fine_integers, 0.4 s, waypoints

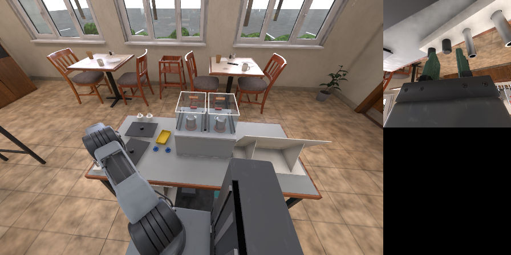R 575 -408 825, 32 -12 -94, 33 94 0, 36. Base. Head -83 43. Camera -50 84 1529, 9 -73 -68, -99 -12 0
57517,-40753,82483,4681,27555,-861,3590,0,0,0,-14509,7499

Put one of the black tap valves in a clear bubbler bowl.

57458,-40814,79239,4698,27577,-747,3590,10,-1,-1,-14507,7499
